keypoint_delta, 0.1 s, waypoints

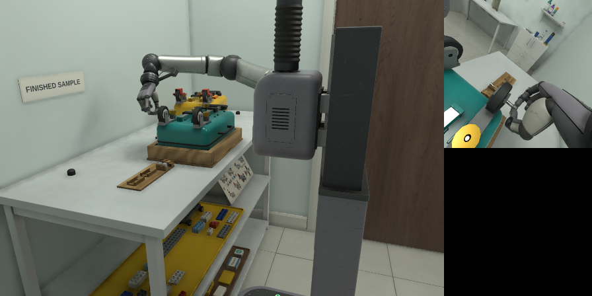R -238 236 1102, 23 97 -9, -36 0 -93, 4, tips 15 26 90, 15 48 92, 6 38 53, -8 36 46. Base. Camera 1153, 0 31 95, 100 1 0

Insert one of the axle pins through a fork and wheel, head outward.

R507500498498500496501500505t501504498i500496499m500500500r500500500 B500500500
